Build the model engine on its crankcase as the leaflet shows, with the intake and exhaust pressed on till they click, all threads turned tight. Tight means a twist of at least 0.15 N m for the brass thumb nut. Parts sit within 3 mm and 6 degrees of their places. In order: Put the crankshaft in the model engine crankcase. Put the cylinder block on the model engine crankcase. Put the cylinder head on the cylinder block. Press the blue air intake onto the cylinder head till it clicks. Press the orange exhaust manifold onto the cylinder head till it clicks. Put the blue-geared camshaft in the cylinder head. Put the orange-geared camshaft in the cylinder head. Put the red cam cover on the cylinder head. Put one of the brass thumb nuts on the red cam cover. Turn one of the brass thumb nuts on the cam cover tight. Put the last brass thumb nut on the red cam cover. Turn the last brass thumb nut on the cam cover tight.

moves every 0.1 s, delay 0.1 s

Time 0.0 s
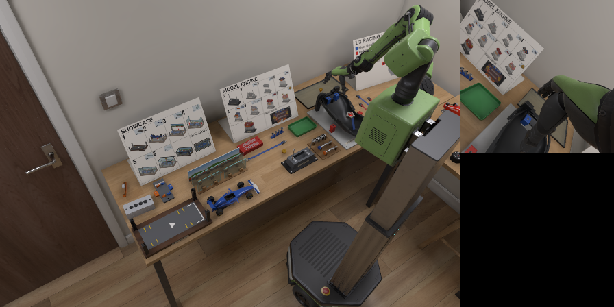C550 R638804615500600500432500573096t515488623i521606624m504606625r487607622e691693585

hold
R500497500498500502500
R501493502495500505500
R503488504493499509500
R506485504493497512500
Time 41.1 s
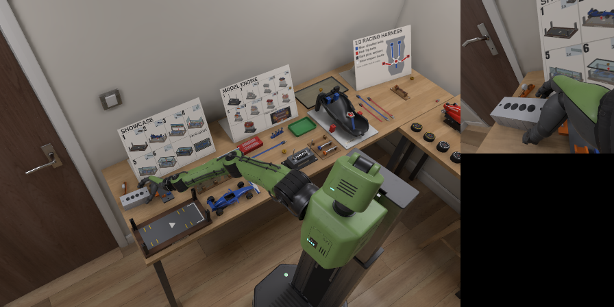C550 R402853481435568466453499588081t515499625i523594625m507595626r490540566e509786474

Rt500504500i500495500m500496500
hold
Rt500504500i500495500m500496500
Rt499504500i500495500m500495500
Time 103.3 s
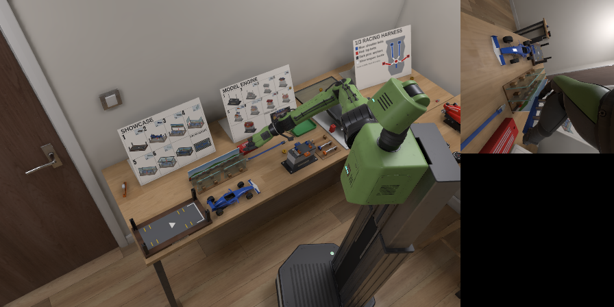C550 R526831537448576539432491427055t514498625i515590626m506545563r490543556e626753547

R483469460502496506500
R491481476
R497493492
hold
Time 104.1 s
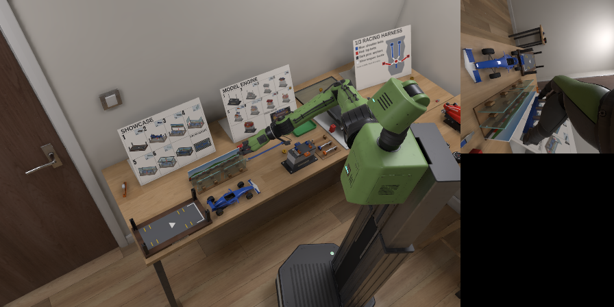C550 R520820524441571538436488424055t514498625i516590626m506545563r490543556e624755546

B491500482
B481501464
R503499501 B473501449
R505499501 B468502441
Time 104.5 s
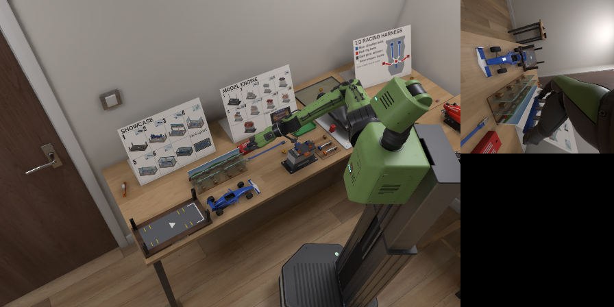C550 R532820532445572543430489429055t514498625i516590626m506545563r490543556e635755547

B467502440
Rt503531500 B471501446
B478501459
B487500475
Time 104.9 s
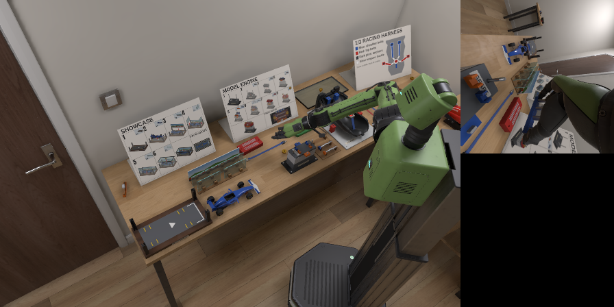C550 R566820547452571551420488442055t515498625i516590626m506545563r490543556e669755544

hold
R497500499
R497500499
hold
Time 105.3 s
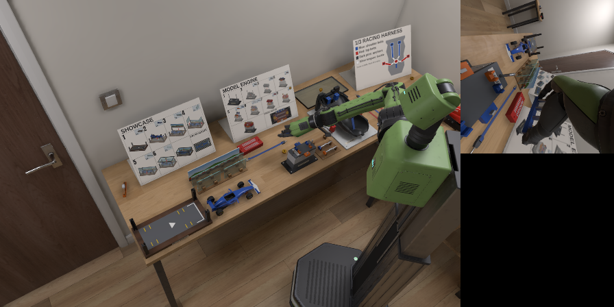C550 R571820549454571553418488444055t516498625i516590626m506545563r490543556e678755543

hold
R501500500
hold
hold
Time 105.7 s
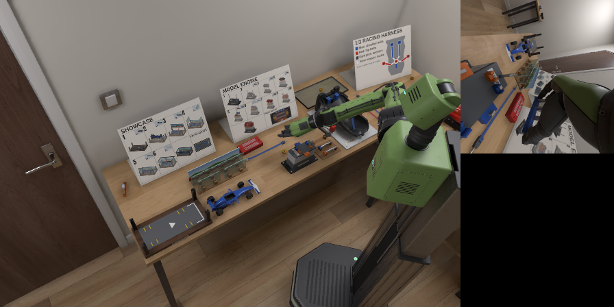C550 R571820549454571553418488444055t516498625i516590626m506545563r490543556e677755543

hold
hold
hold
hold
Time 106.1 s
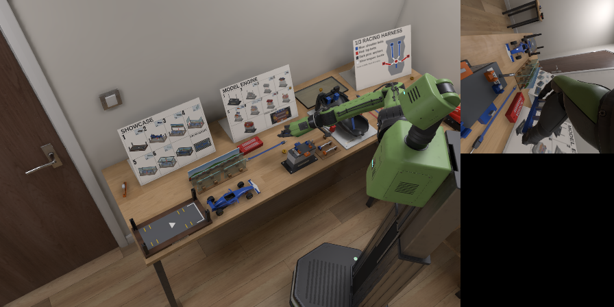C550 R571820549454571553418488444055t516498625i516590626m506545563r490543556e677755543

hold
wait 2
R517511492498502493500
R533520486497503487500
R534519485498503487500
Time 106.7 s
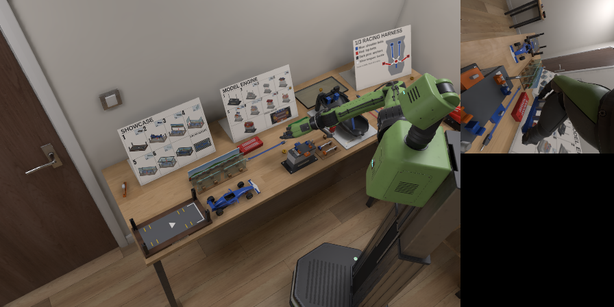C550 R576824547460575552416493446055t516498625i516590626m506545563r490543556e678754543

R526513489498503490500
R514506494
R504502498
hold
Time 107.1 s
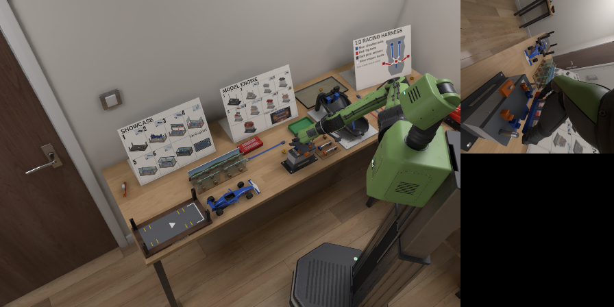C550 R585828543470580552414501449055t516498625i516590626m506545563r490543556e680749544

hold
hold
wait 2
R501501500500499500500
R501502500501499500500
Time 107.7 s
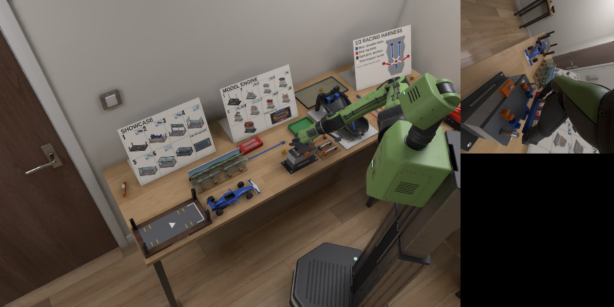C550 R585829543470580552414501448055t516498625i516590626m506545563r490543556e680749544

R501502500
R500502499501500501500
R499502499
R499502499501500501500
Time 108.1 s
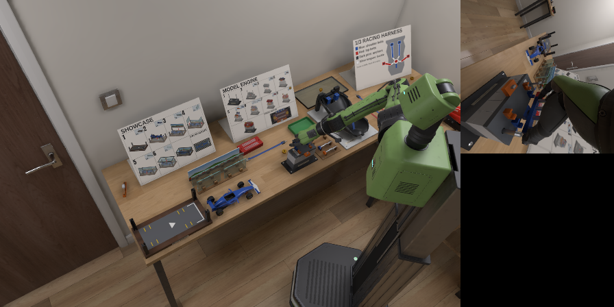C550 R586830543469579552415501448055t516498625i516590626m506545563r490543556e681750543

R500501499
R501501499
R501501500
R501501502499500500500
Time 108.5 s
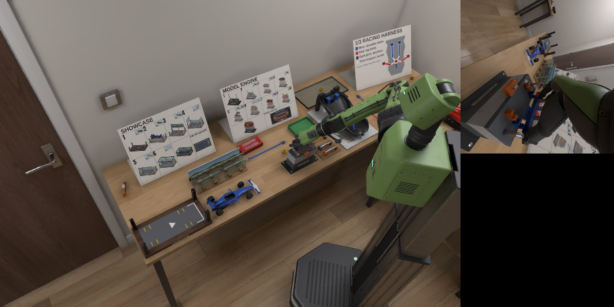C550 R586830543469579553415501448055t516498625i515590626m506545563r490543556e682752542

R500500502
R499501501500500501500
R499501499501500501500
R500500498
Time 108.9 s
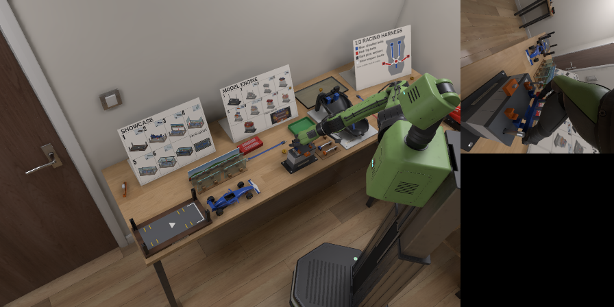C550 R585831543468579553415500448055t516498625i515590626m506545563r490543556e682752542

R501500498
R501500499
R501500501
R501500502
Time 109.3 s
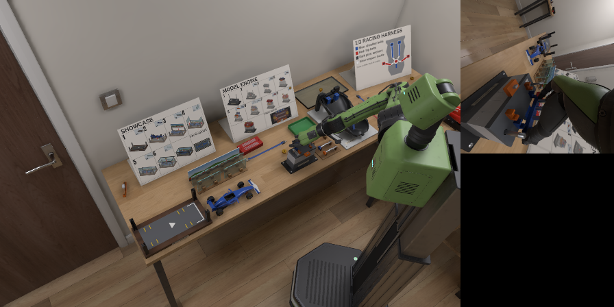C550 R586831543468579553415501448055t516498625i515590626m506545563r490543556e682753541

R500501501
R499502499
hold
R500501499
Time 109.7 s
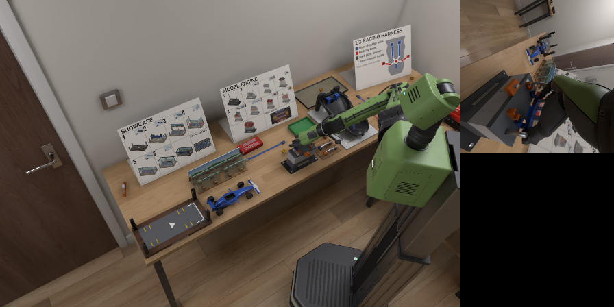C550 R586831543468578553415501448055t516498625i515590626m506545563r490543556e683754541

R500501499500500501500
hold
R500500500
hold
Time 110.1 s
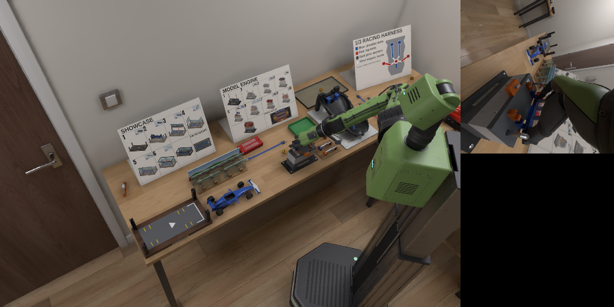C550 R586831543468578553415500448055t516498625i515590626m506545563r490543556e683755540

hold
R501501500t502537499i502466496
R501503500501500501500t502541497i502462494
R501504500t503542497i503461494
R501505500501500501500
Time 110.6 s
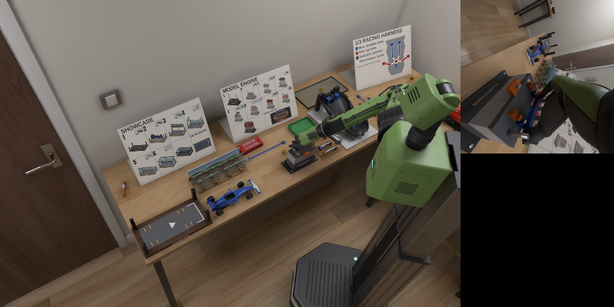C550 R586832543467578554415500448055t515498625i514590625m506545563r490543556e683756540

R501506500501500501500
R501506500501500501500
R502506500
R502507501500500501500
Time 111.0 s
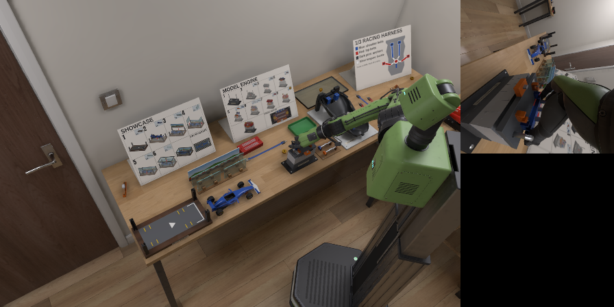C550 R586833543466576555415500448055t512498624i513590625m506545563r490543556e685759537

R501508501t509542497
R502507501t506542497i506461494
R502507502500500500500
hold
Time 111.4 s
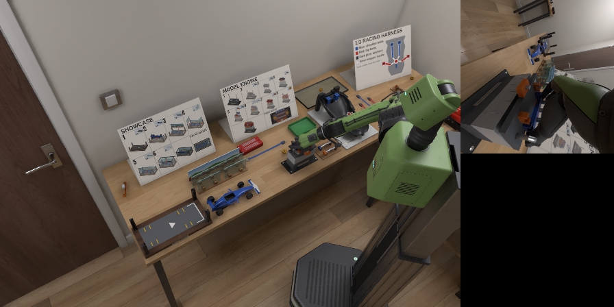C550 R586834543465576555415499448055t509497624i512589625m506545563r490543556e685761536

hold
R502505502
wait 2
R501503502
R500501502500500499500
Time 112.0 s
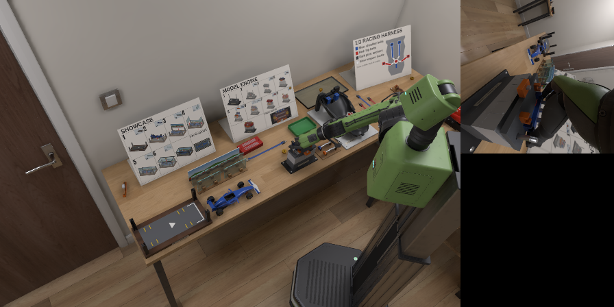C550 R585834543465575555415498448055t508497624i512589625m506545563r490543556e685761535

R500499502
R501498501499500498500
R501496501
R500495500498499498500
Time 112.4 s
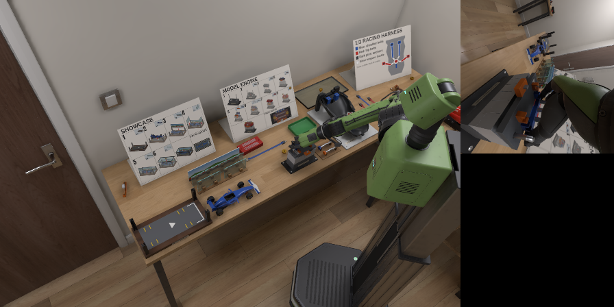C550 R585833543465576555415499448055t512497624i515589625m506545563r490543556e685759536

R501495500499500498500t502542498
R500496500500500498500
R500497500
hold
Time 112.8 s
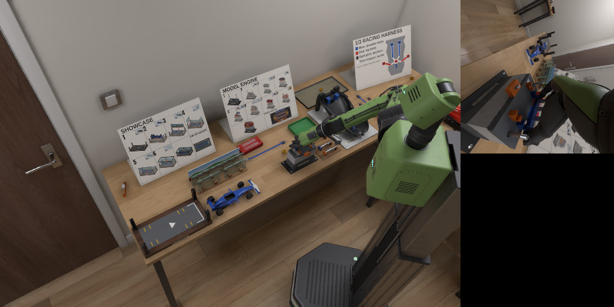C550 R585831543467578554415500448055t513497624i516589626m506545563r490543556e683755540

hold
R500499500
hold
hold
